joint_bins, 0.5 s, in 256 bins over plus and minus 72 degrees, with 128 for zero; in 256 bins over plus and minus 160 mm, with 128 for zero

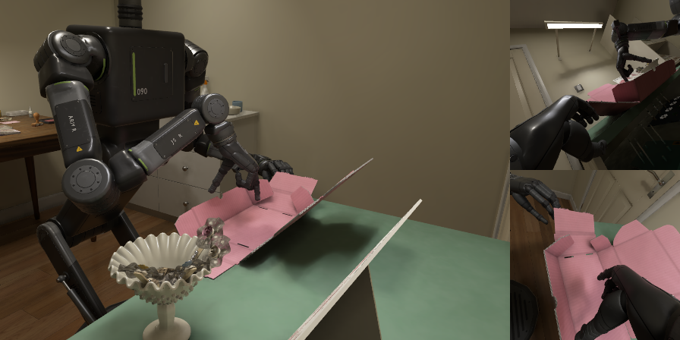R joints 38 20 -49 118 36 -98 24, 373 -28 867, -16 -11 -98, 76 62 -20, 72, tips 15 -12 123, 15 105 124, 6 44 75, -10 40 66, -21 39 60. L joints -22 20 15 97 130 -57 -109, 348 253 795, 64 -57 -52, -38 35 -86, 40, tips 15 -20 125, 21 -74 126, 4 -75 125, -12 -74 122, -28 -76 109. Torso joints 297. Base. Camera 883 -808 1209, -48 83 -29, 86 51 3

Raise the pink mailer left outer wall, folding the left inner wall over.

117 120 117 134 93 114 170 189 128 128 128 128 128 128 128 128 128 128 128 128 128 128 128 127 127 128 130 129 130 127 92 128 126 128 129 130 128 128 129 128 128 129 128 128 130 128 128 128 128 128
